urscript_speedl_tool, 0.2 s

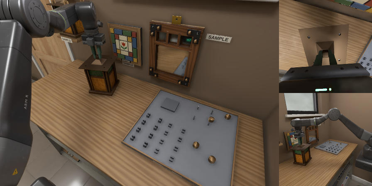R -245 369 746, 0 100 0, 98 0 -22, 20. Base. Camera 596, -2 66 75, 100 3 0

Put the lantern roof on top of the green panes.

speedl(in_tool([0.003, -0.002, 0.014, 0.00, 0.00, 0.00]), a=5)
rq_move(255)
set_base([0.000, 0.000, 0.00])
